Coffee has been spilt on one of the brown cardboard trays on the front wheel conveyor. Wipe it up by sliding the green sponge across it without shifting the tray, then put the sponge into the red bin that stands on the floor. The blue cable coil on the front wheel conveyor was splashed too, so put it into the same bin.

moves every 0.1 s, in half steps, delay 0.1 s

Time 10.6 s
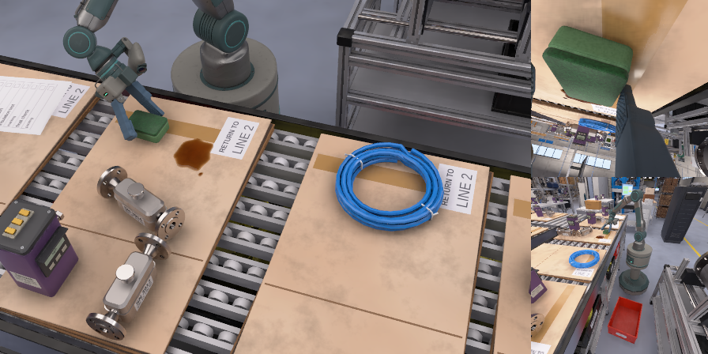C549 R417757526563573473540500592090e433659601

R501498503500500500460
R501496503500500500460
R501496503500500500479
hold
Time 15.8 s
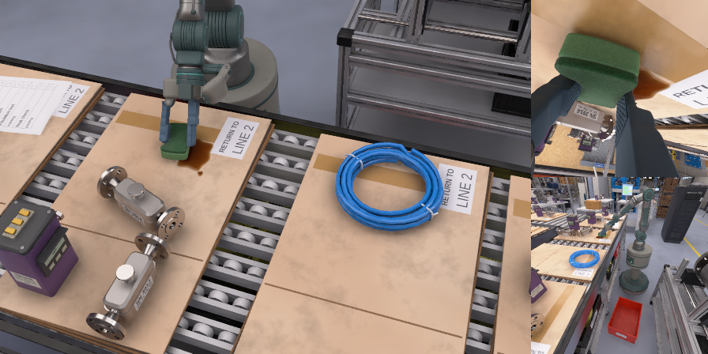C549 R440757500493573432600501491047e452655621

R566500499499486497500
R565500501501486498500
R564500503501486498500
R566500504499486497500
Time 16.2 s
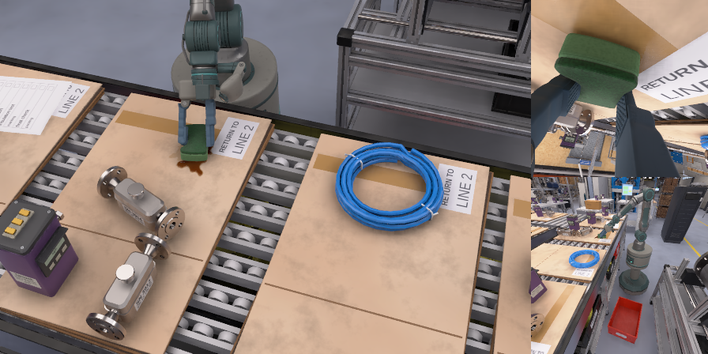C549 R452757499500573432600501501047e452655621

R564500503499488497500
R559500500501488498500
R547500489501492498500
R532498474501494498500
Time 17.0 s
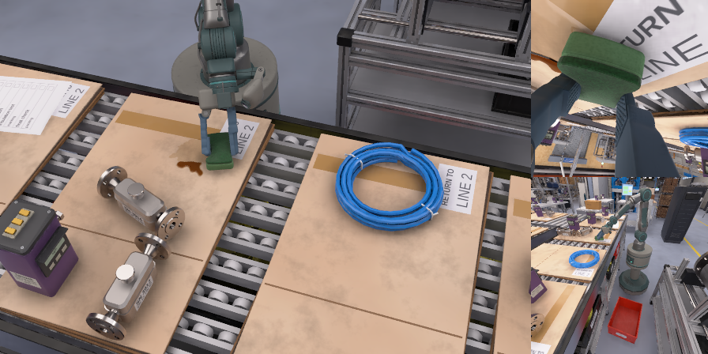C549 R464757489506573432600500509047e453655610

R478500465500506500500
R464500478498508499500
R451500490498510499500
R443500496498512499500
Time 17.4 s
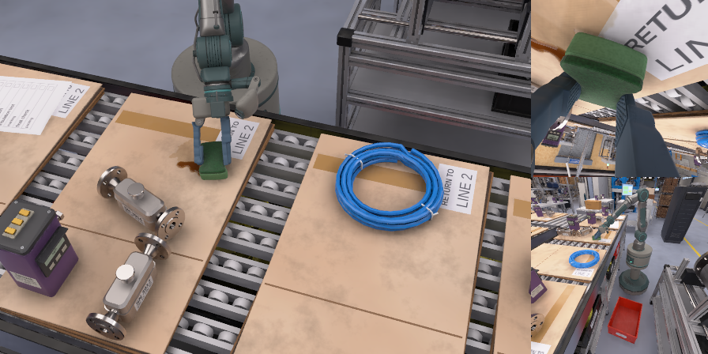C549 R457757484502573432600500504047e453656606

R441500500500512500500
R440500502500512500500
R437500503500512500500
R436500504500512500500
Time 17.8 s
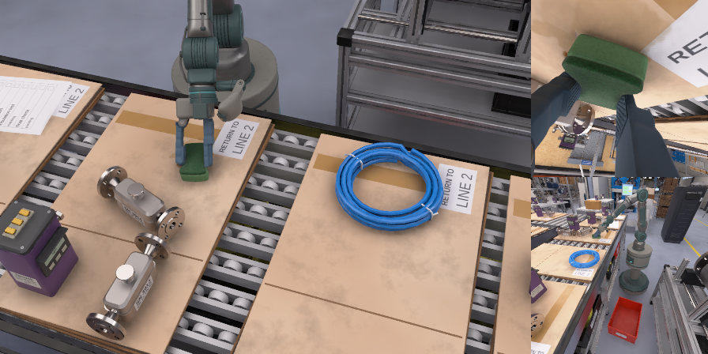C549 R448757483498573432600500497047e452656606

R437500507500512500500
R437500507500514500500
R438500510500514500500
R440496511500512500500
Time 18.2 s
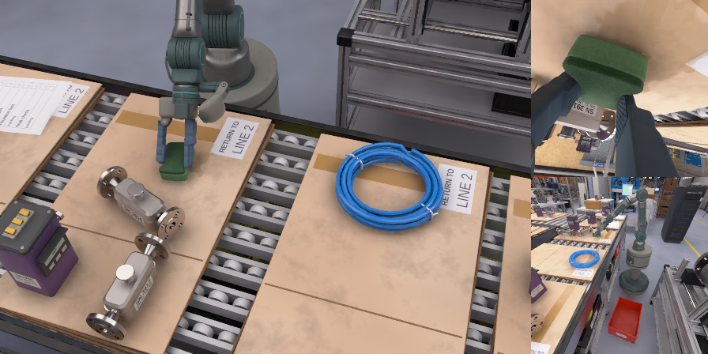C549 R434757484491573432599500487047e450656606

R450484516502510501500
R464468521502508501500
R481450526
R496442529
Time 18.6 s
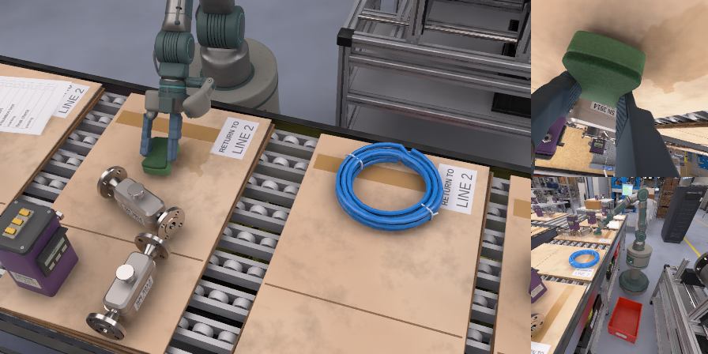C549 R427751488488573433598500482047e450655612

R502450526
R502466517
R502484508
hold
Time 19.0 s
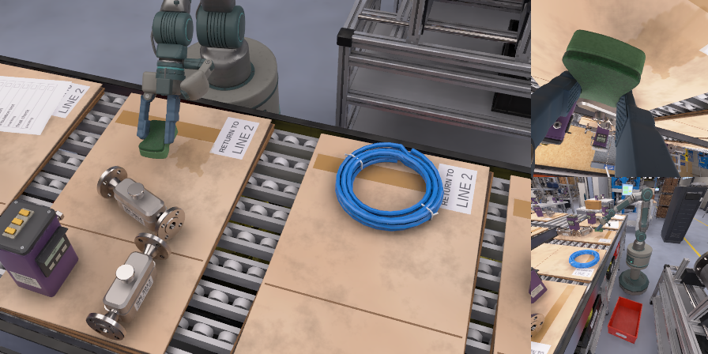C549 R427744492487573433598500481047e451655619

hold
hold
R508496502498498499500
R519496499498496499500
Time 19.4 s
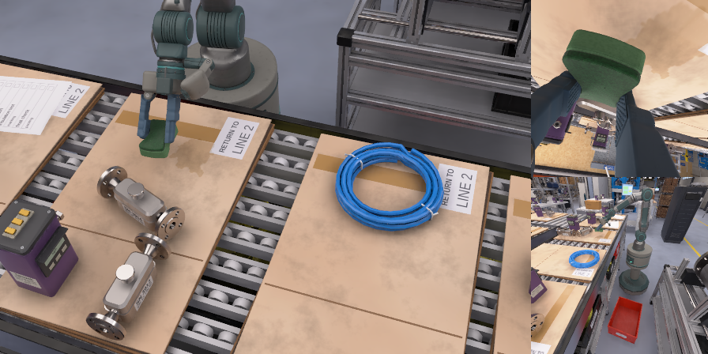C549 R428744492488573433598500482047e451655619

R536498497499492502500
R552498492499488502500
R573498492500484500500
R589496491500480500500
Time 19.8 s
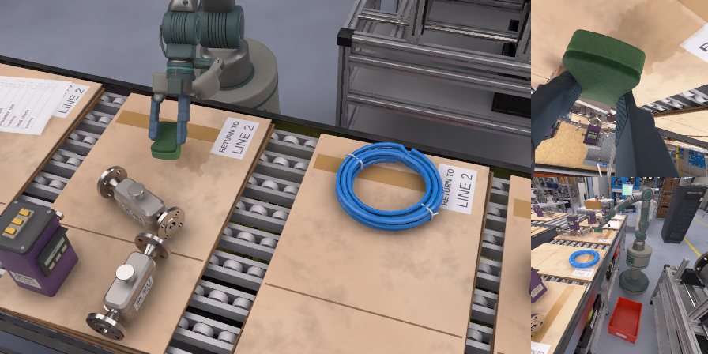C549 R438744490493573432599500490047e452655618

R603496494498478499500
R613498497498476499500
R619498503499474497500
R621498508499474497500
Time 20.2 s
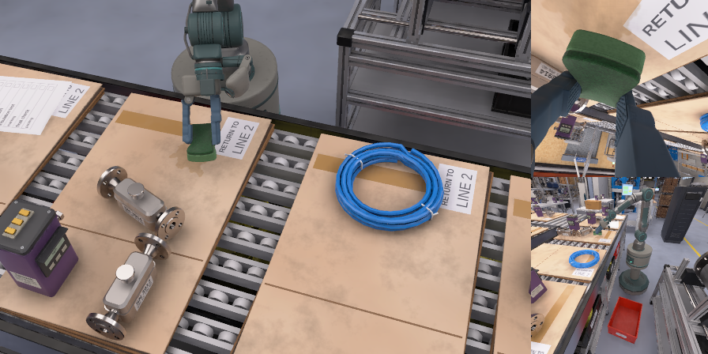C549 R458744488502573431600501504047e452655618

R619496514498474499500
R619496519500472500500
R619498523501472498500
R619498528499474497500
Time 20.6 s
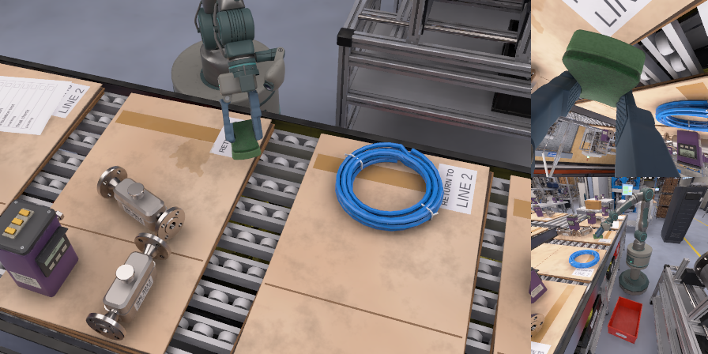C549 R485744491516573433597501525047e453655617

R617498536499474497500
R614498541499474497500
R612496545499474497500
R610496548499474497500
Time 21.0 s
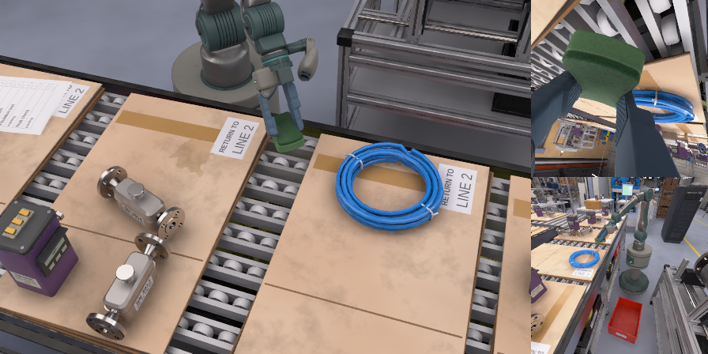C549 R509744499528572437591501541047e455655616

R609496554499472497500
R606498560499472497500
R603498567501474498500
R599498569500474500500
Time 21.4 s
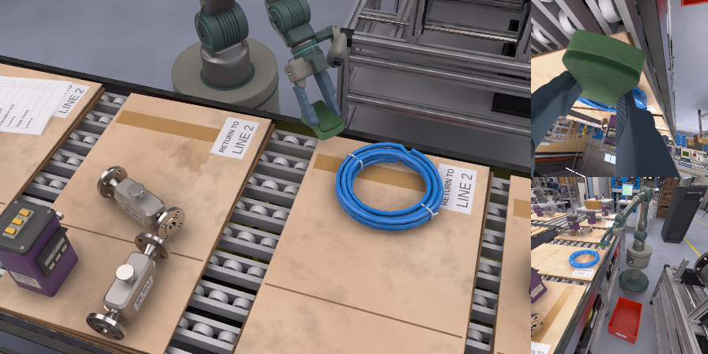C549 R531744510540571443582500558047e456655616

R596496575500474500500
R594498578499474497500
R589498584499474497500
R583500586501474498500
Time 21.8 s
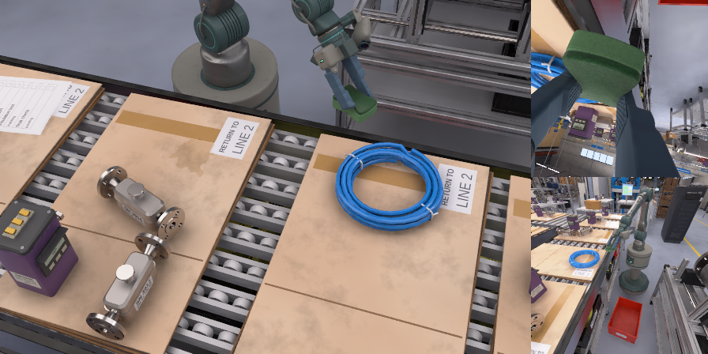C549 R549744523549571449572501570047e457655616

R575508584501476498500
R569520578501478498500
R558538570501482498500
R547552560501484498500
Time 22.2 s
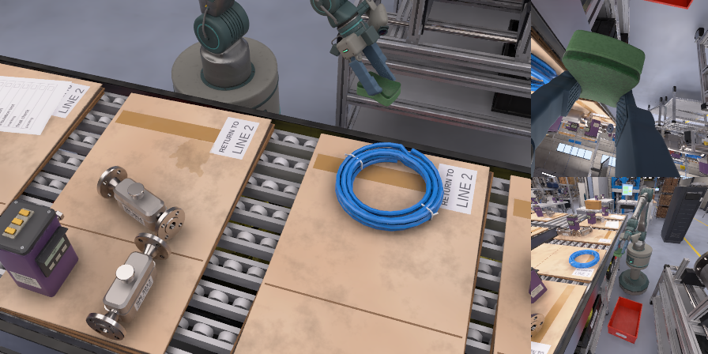C549 R564747539556571457560501580047e460655616

R538570548501486498500
R531586539503490499500
R524598531502492501500
R518602526
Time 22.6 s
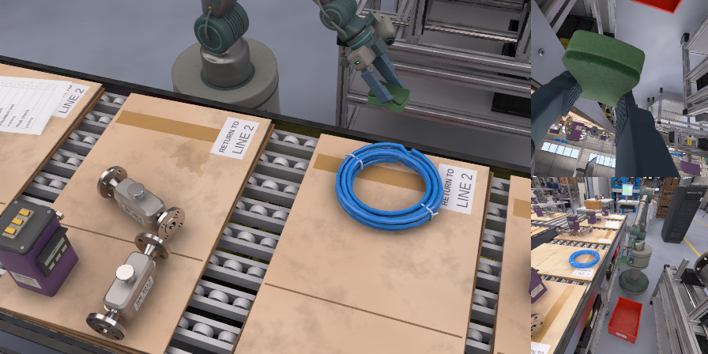C549 R572767548560571464552500585047e473658609

R514604524500496500500
R513606523500496500500
R513606518500494500500
R511606517
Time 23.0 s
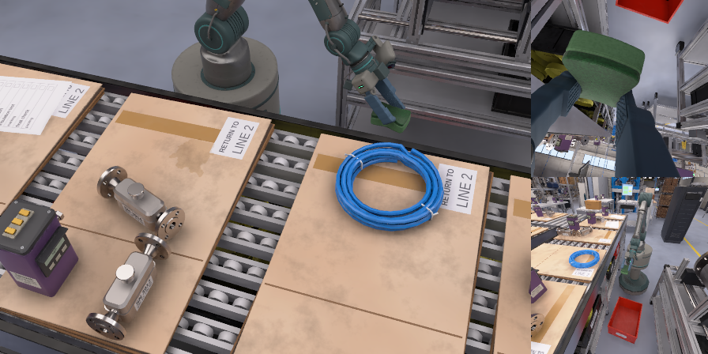C549 R576790552560572465549501587047e491665601

R509606516502496501500
R508608515502496501500
R508608511501496503500
R506608510503498504500
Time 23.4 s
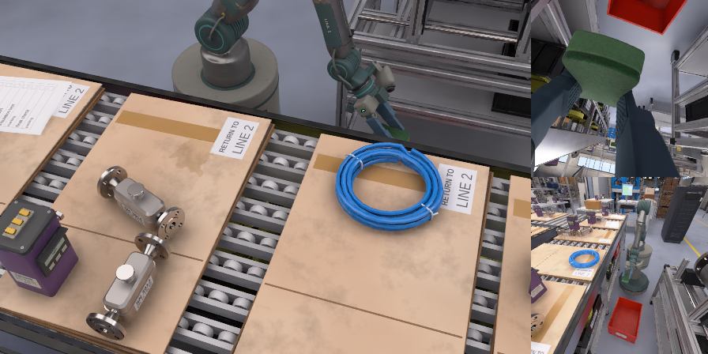C549 R578811555561573468547500588047e505674594

R502600508503498504500
R499590506501498503500
R497574505501498503500
R497560505
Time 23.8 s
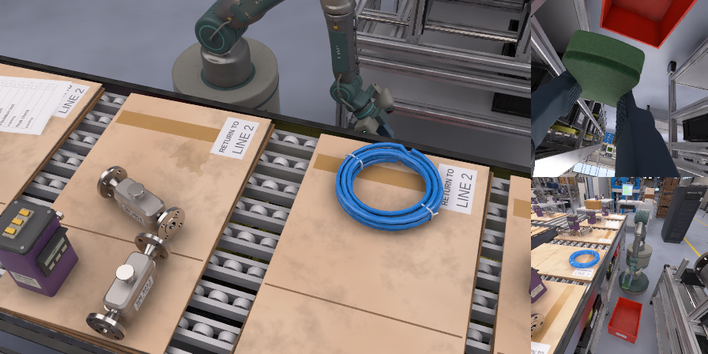C549 R579834557559575470546500589047e523692586

R498540504502500501500
R498526504
R499510502
hold
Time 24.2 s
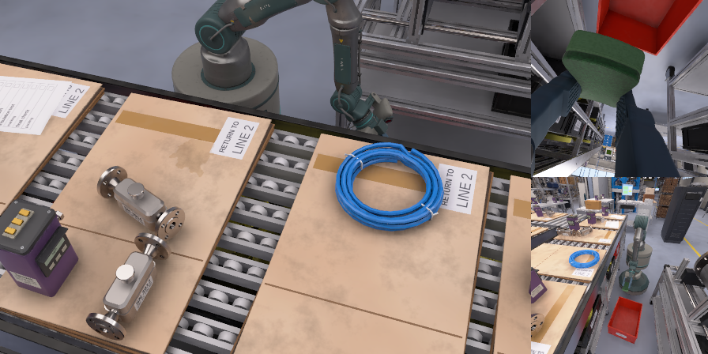C549 R579841557559575470546500589047e527698585

R497496501
hold
hold
hold
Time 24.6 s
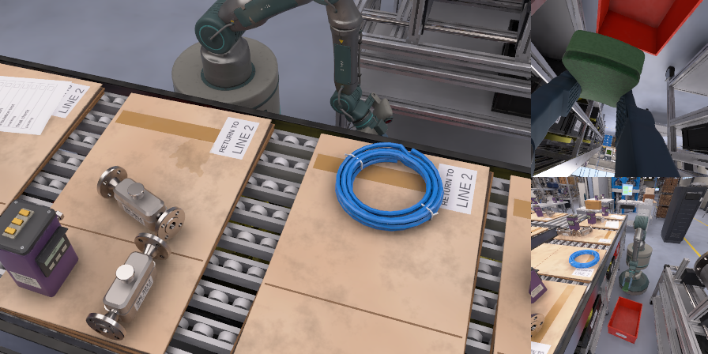C549 R579841557558575470546500589047e527698585

hold
R496496498
hold
hold
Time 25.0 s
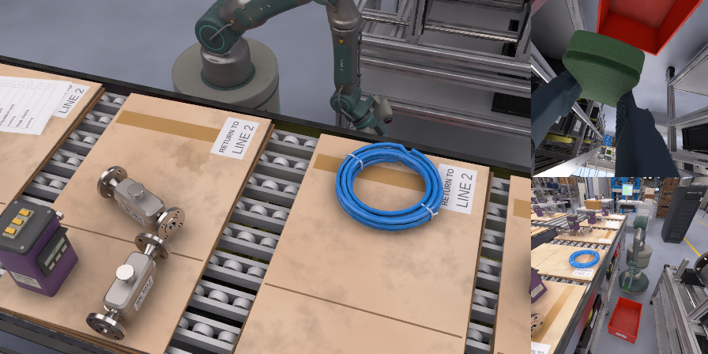C549 R579840557558575470546500589047e527698584

hold
R499510502499500502500
R501524503
R504548505501498503500
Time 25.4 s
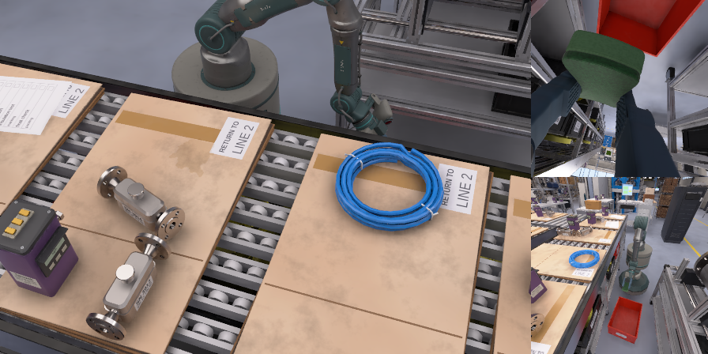C549 R579843557558576470545501589047e528700584

R506570506503498504500
R507592508503498504500
R507604508503498504500
R506608510503498506500
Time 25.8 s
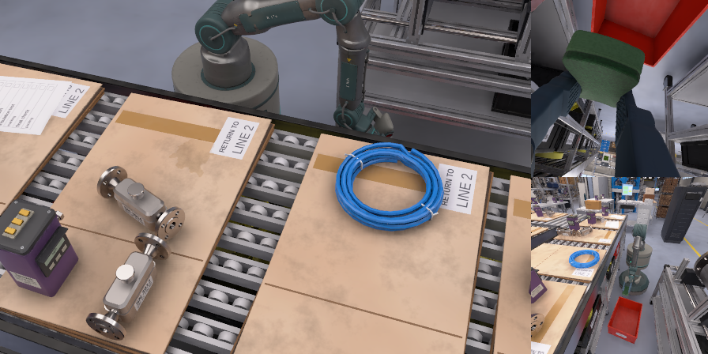C549 R581859558556578472544500590047e534712582

R504610509506498510500
R500610509508498515500
R494612506511498522500
R489610508513500527500
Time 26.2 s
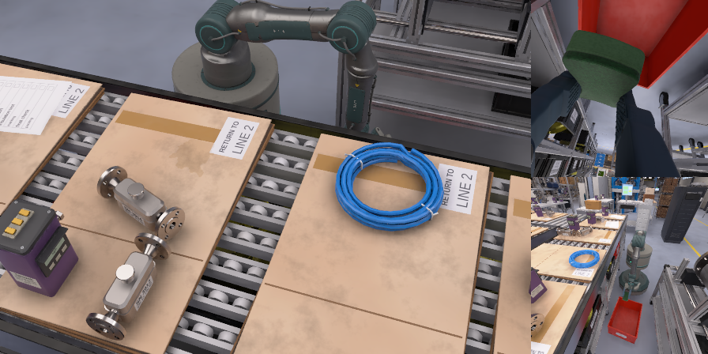C549 R582887560547585478543500590047e543737579

R485608508514500533500
R484602509516500534500
R482598508516500534500
R481594510516500534500
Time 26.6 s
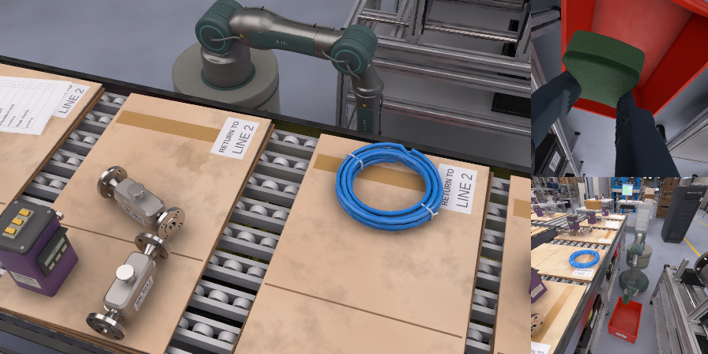C549 R578910561525596488543500590047e544755579

R483592511514500528500
R486592509511500522500
R488596505506500514500
R495600502502500508500
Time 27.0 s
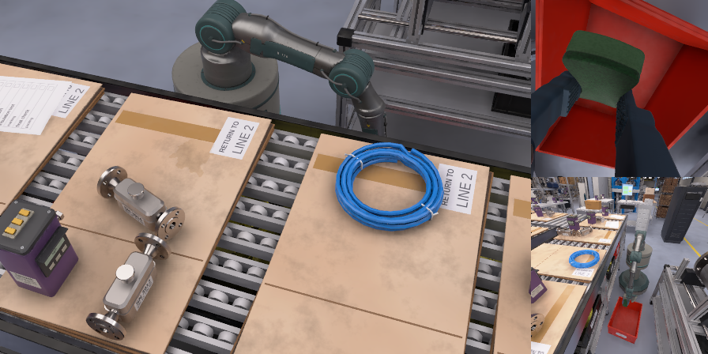C549 R575931563507600496543500590047e543776580

R497602501
R499596502
R499584502
R500564500
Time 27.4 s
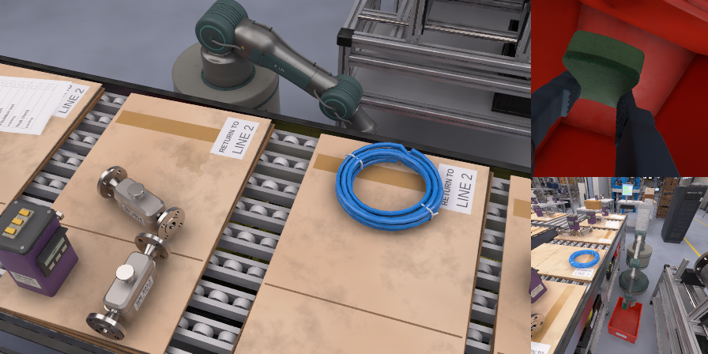C549 R575952563505600497543501590047e535801583

R498546499
R500528500
R499516502
R500504500
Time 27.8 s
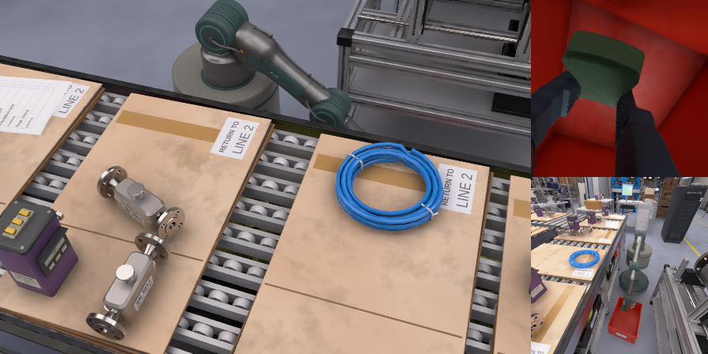C549 R575959563506600497543501590047e530811586

hold
hold
hold
R500496500501500498530
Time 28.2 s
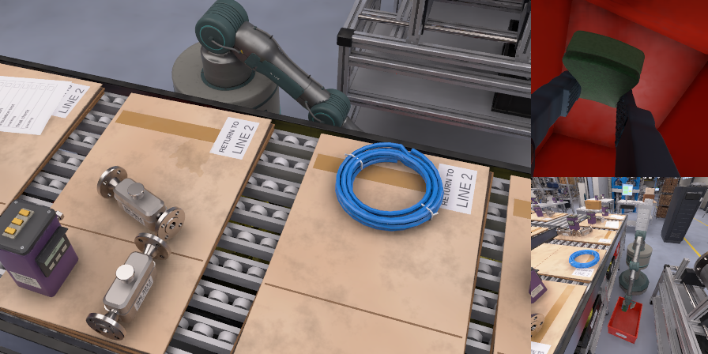C549 R575960563506600496543501590047e530812586

hold
R500496500500500500500
hold
hold
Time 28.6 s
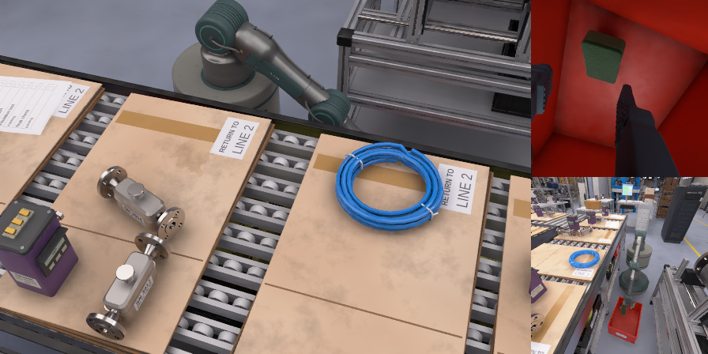C549 R575960563507600497543500590077e530812586

hold
R499494502
R500488500
R501472498
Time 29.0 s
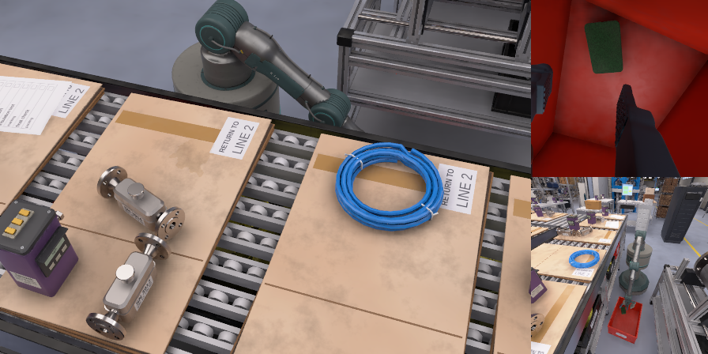C549 R575959563507600497543500590077e530810585

R501456498
R503438499499500497500
R504424497497500494500
R506414497493500487500
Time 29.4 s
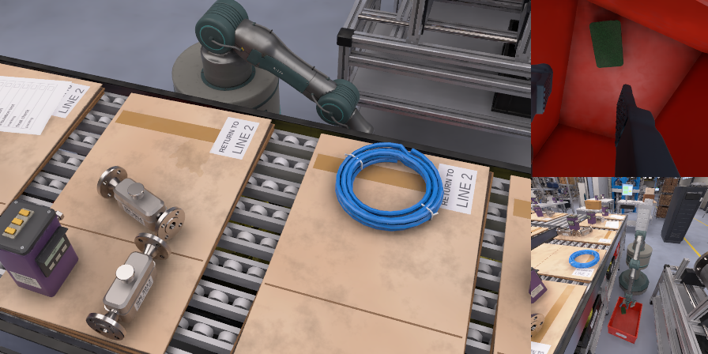C549 R576947563509599495543500590077e538795582

R509412496492500482500
R512408495489500478500
R514406491486500475500
R513408493487500473500
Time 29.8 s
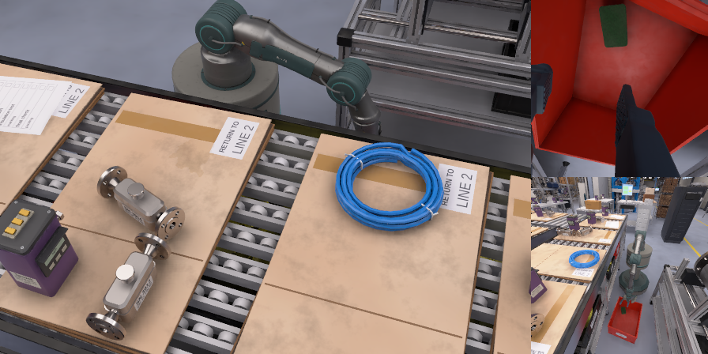C549 R578928562525596487543500590077e543773580

R509418496488500475500
R506436497492500482500
R504458497495500488500
R502476496497500494500
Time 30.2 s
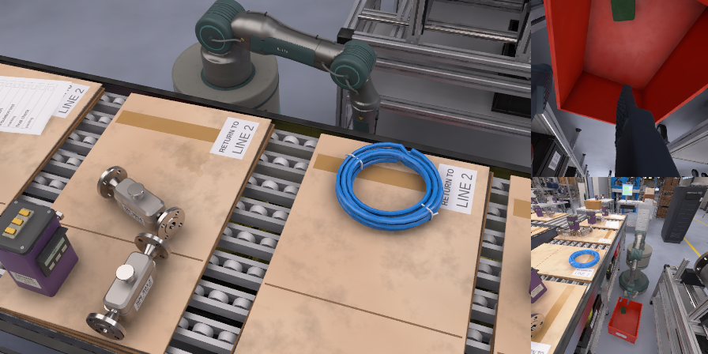C549 R580914561538591482543500590077e544762579

hold
R500496500
hold
hold
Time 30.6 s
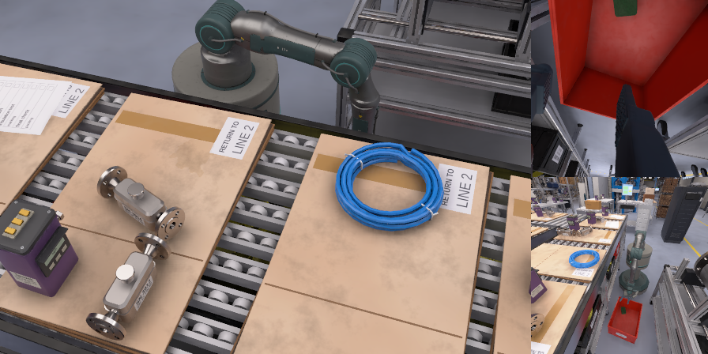C549 R580913561539590481543500590077e544761579

R500488500499500497500
R500478500
R503460499499500497500
R504446497498500495500
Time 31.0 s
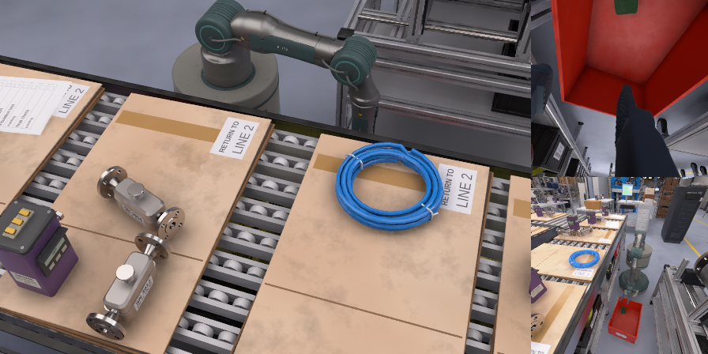C549 R580909560540589481543500590077e544757579

R505426496497500494500
R505412496497502494500
R505396496496502491500
R502388496496500491500
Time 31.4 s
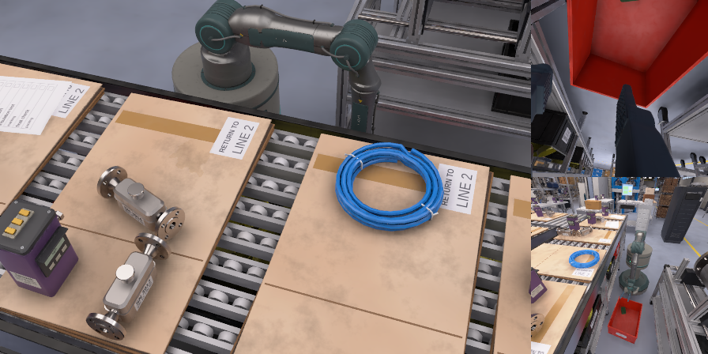C549 R581892560545587478544500590077e543741579

R503382495496500491500
R505382496496500491500
R505382496494500490500
R502382496494500490500
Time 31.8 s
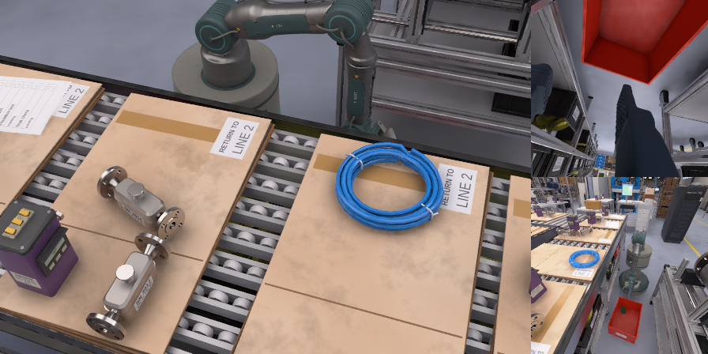C549 R582870559550583476544500590077e540725581

R502382496497500489500
R502382496497500489500
R503382495496500491500
R502382496496502491500
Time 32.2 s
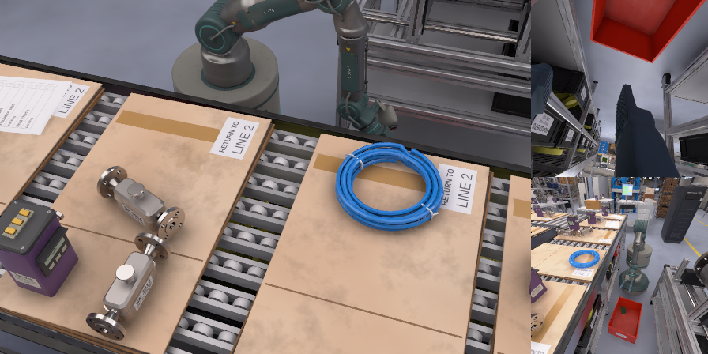C549 R583842558557578473544500590077e528699585

R502384496496502491500
R502384496495500493500
R503384495495500493500
R504384493497500494500
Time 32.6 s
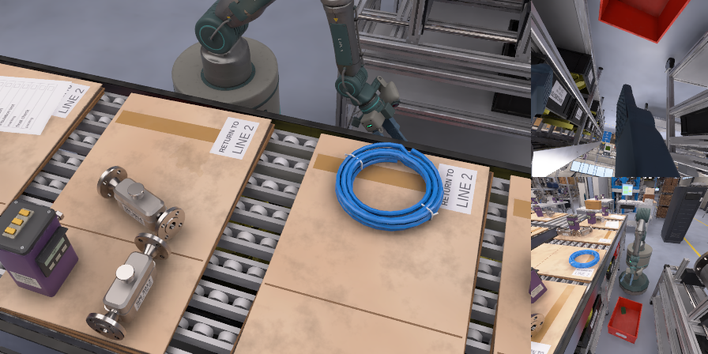C549 R583818557561573469544500590077e514682592

R505386491498502495500
R504386488
R504386488
R504384488
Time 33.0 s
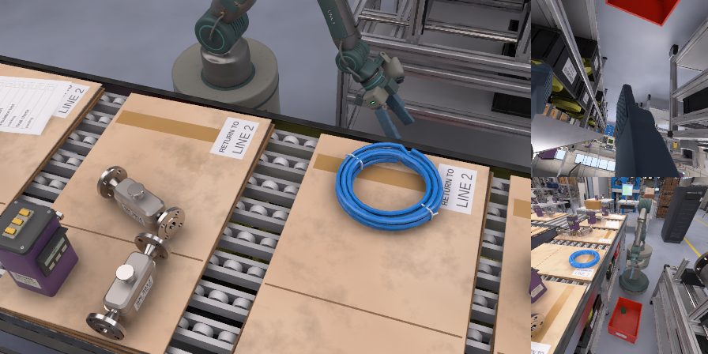C549 R584794554562572468545500589077e498668599

R506384489498502499500
R504386488
R505388487501502498500
R503392481501504498500
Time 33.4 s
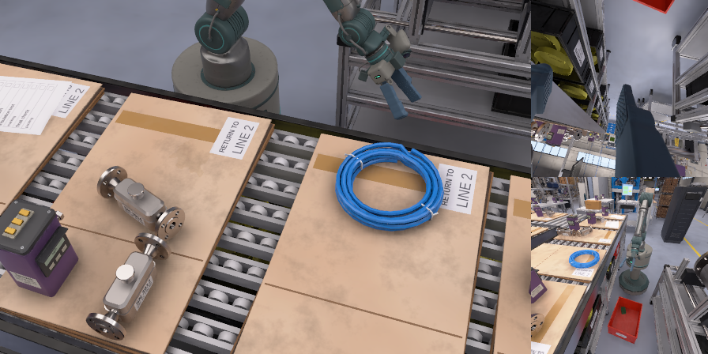C549 R586770552562571467547500589077e483661606

R497402471501506498500
R491412459500508500500
R484426441500512500500
R478440427500516500500
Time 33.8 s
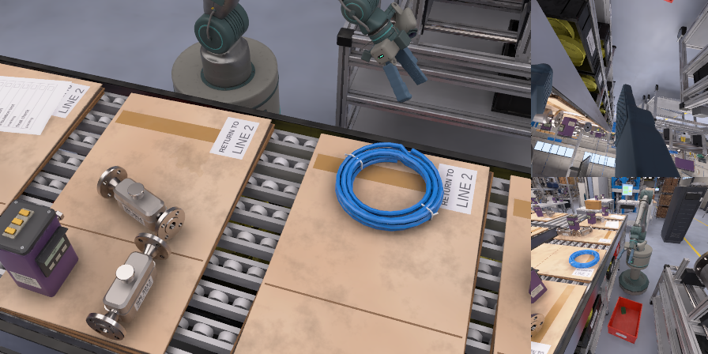C549 R584752543560571464552500586077e474658609

R471454411500520500500
R462462402498524499500
R455468398498526499500
R450470398498526499500
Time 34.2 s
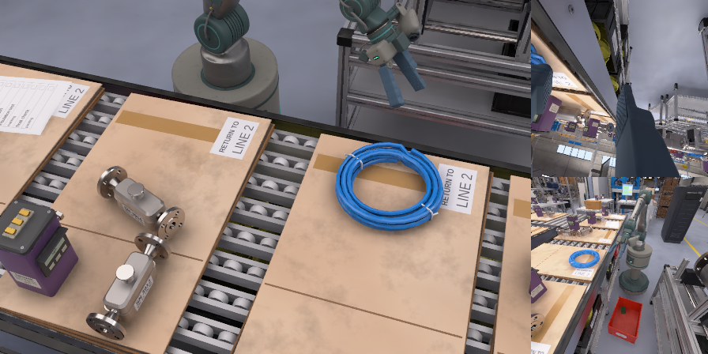C549 R577744523554571455565499576077e473658605

R448474406498524499500
R450476416499522502500
R456480433497518501500
R464482449497514501500
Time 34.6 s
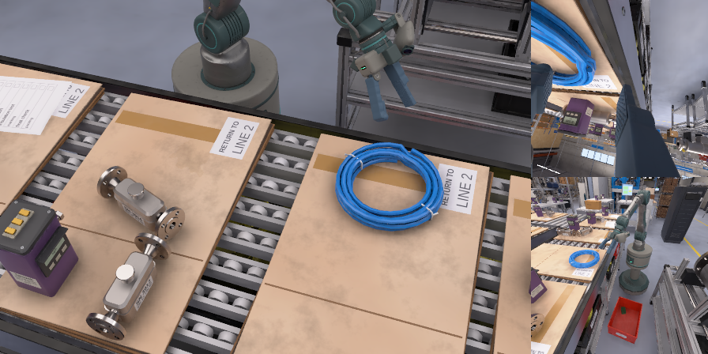C549 R567739505546571447576500565077e473659602

R473488465498510499500
R483490477498508499500
R490496490
hold
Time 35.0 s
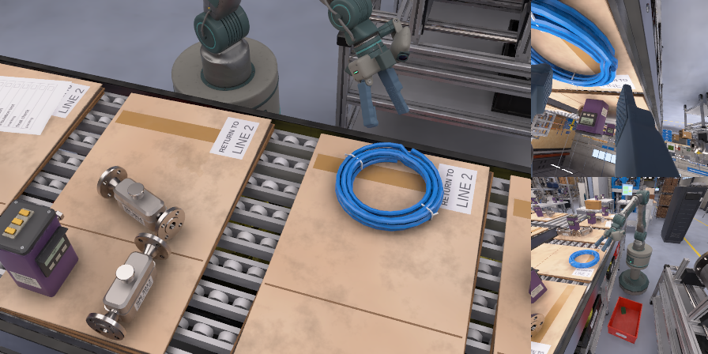C549 R563737500543570444579500561077e473659600

hold
hold
hold
R506502494
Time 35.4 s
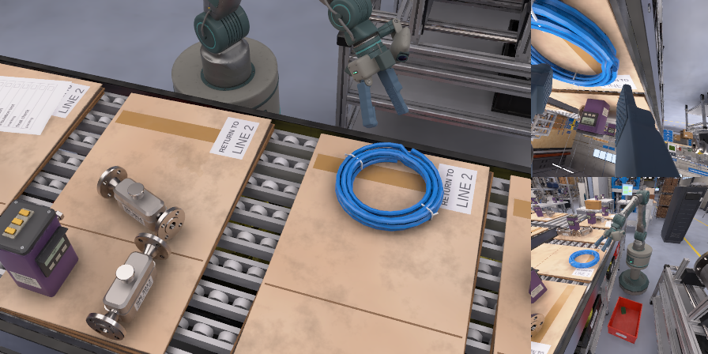C549 R563737500543570444579500561077e473659601

R516508483
R531518469
R543524457500500500500
R550532450
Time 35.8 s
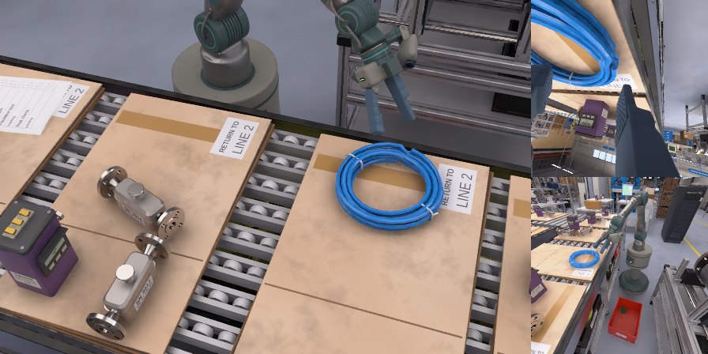C549 R569741493543571444579500561077e480662594

R550536450
R540540456
R530542462
R518540471
